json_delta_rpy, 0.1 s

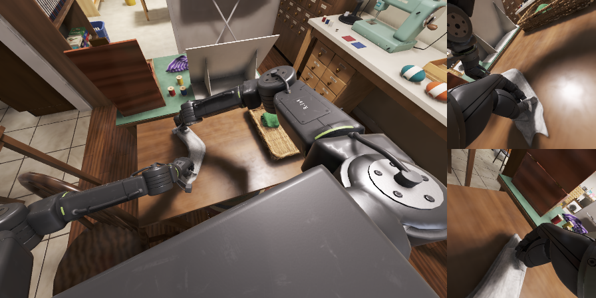R 595 -37 31, -1 5 -100, 96 29 0, 0, tips 13 40 102, 17 48 106, 3 46 105, -10 41 102, -23 43 92. L 379 -2 30, -3 -5 -100, -78 63 -1, 0, tips 14 -38 102, 17 -50 106, 3 -47 105, -10 -43 102, -23 -44 91. Base. Head -25 59. Camera 115 -27 607, 46 -21 -86, -42 -91 0

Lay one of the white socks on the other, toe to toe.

{"right": {"position": {"x": -1.8, "y": -0.2, "z": -2.6}}, "left": {"position": {"x": 1.5, "y": -0.6, "z": -2.6}}}
